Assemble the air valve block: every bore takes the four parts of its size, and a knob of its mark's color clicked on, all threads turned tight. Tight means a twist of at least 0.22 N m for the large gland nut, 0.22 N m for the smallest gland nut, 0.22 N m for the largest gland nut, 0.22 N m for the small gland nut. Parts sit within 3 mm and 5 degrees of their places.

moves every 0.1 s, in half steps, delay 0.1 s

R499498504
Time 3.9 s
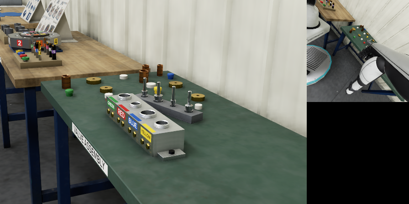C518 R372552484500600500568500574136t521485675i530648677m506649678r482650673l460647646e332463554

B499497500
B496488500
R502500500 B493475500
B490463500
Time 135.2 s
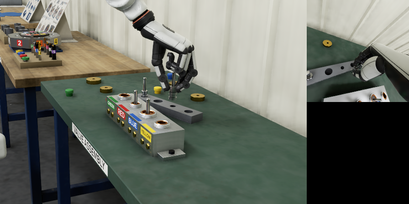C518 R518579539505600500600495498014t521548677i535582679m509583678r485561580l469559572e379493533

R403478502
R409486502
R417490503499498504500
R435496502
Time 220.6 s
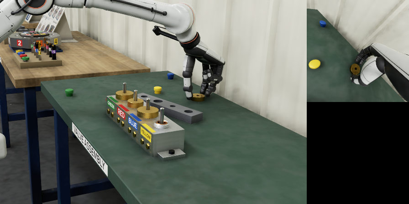C518 R548602588500600500575501567053t522529677i534603678m509602678r486557594l469555585e426522544

Rt500504500i500495500m500494500
Rt500504500i500495500m500494500
Rt500504500i500495500m500494500
Rt499500500i500495500m500500499
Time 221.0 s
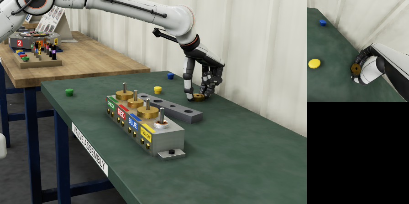C518 R548602588500600500575500567043t522532677i534597678m509596679r486557594l469555585e426522544

Ri500495500
Rt500504499i500499500m500497499
Rt501511498i499497499m500493499r500500497l501501498
Rt501516497i499495498m500491498r500500496l501501496
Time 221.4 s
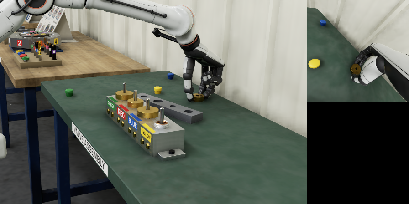C518 R548602588500600500575500567042t521532677i534594678m509596678r486557594l469555585e426522544

Rr500500496
Rr500500496l501501496
Ri499495499r500500496l501501497
Rt501515497r500500496l501501497
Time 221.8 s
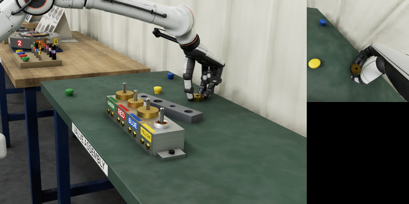C518 R548602588500600500575500567040t521533677i534594678m509595678r486557588l470557579e426522544

Ri499494499r500501496l500501497
R496496499t501516497r500501496l500500497
R497492496r499501496l500501497
R495488491m500491497r499501496l500501497
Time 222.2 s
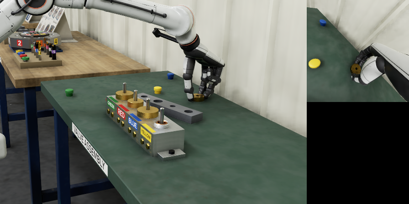C518 R548602588500600500575500567040t522534677i534594678m509595678r486558583l470558575e426522544

R491480477
R483472459r500502498l500501498
R476466438
R472464424
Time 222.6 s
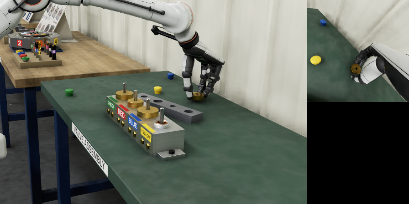C518 R546598581500600500575500567040t522534677i534594678m509595678r486559580l469559572e422517540

R469464413
R466464405
R464464401
R464466403
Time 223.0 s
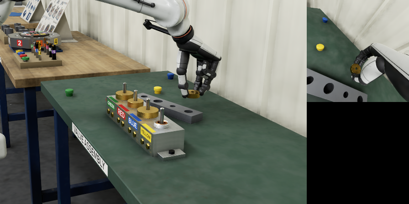C518 R540591562501600500575499567040t522534677i534594678m509595678r486560580l469560572e415510532

R464468401500498502500
R464470403
R464470403
R464470401
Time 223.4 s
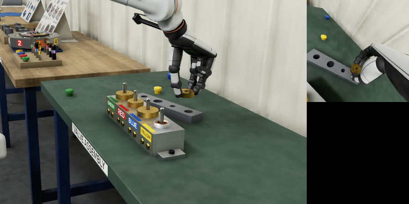C518 R533585540501600500574499567040t522534677i534594678m509595678r486560580l469560572e408506525

R464470401
R464474401
R464474401
R465474399500498502500
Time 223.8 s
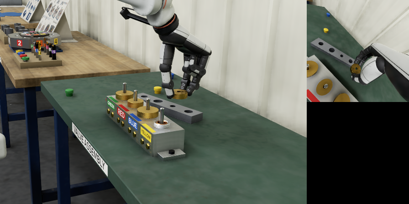C518 R526579519501600500574499567040t522534677i534594678m509595678r486560580l469560572e404504519

R464476401
R466480405
R469484415
R472488422
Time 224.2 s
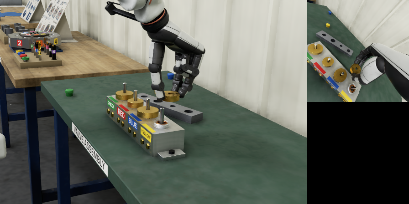C518 R518574496501600501573499568040t522534677i534594678m509595678r486560580l469560572e403505512

R478496439
R485504458
R491510479t502516497r499501499
R497512496
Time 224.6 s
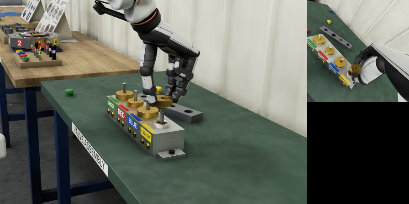C518 R515574486501600500573499568040t522534677i534594678m509595678r486560580l469560572e403506508

R500508502
hold
hold
R498498502
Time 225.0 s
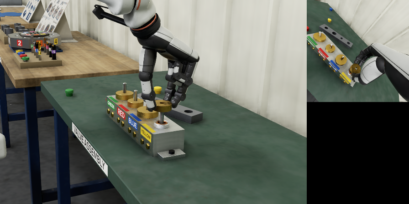C518 R515576485500600500573500568039t522534677i534594678m509595678r485561579l469560572e403506508

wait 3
R500500500
R500502500
R500506500
R498508500
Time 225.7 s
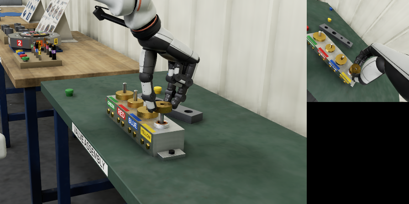C518 R515578485500600500573500568039t522534677i534594678m509595678r485561579l469560572e404506508

R498508500
R498508502
R498508502
R498508502
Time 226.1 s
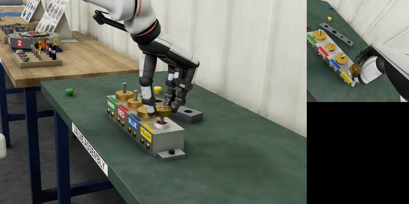C518 R515580485500600500573500568039t522534677i534594678m509595678r485561579l469560572e404507508

R498508502
R498510502
R498510502t501515497m499490496r500501500
R500508500
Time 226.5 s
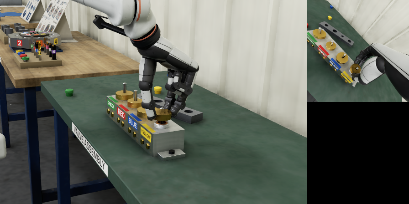C518 R515583485500600500573500568039t522534677i534594678m509595678r486561579l469560572e404507508

R500508500
R498508502
R498508502
R498508502
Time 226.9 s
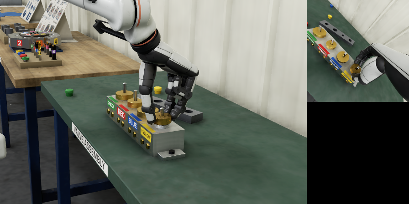C518 R515585485500600500573500568039t523534677i534594678m508594678r486561579l469560572e404507508

R498510502
R498510502
R498496502
hold
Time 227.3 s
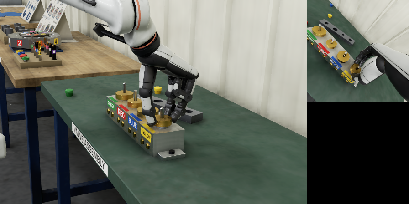C518 R515586485500600500573500568039t522534677i534594678m508595678r486561579l469560572e404507508

hold
Rt500515497
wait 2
R498498500500534500500
R498498500500566500500
R496496501498574500500
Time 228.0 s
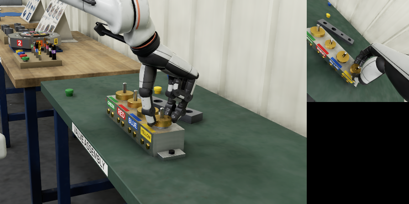C518 R515586485499600501584500555039t522534677i534594678m508595678r486561579l469560572e399503511

R496498501496568498500
R498498502496556498500
R498496502498530498500
hold
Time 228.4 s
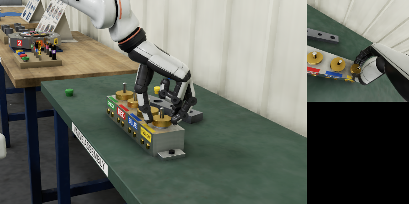C518 R515586485500600501599500511039t521534677i534594678m508595678r486561579l469560572e391498518

hold
R498498502496500499500t502513497m500491497
R501498504t501506499i500498499m500496499
R508500517498498502500t499500500i500501500m500501500
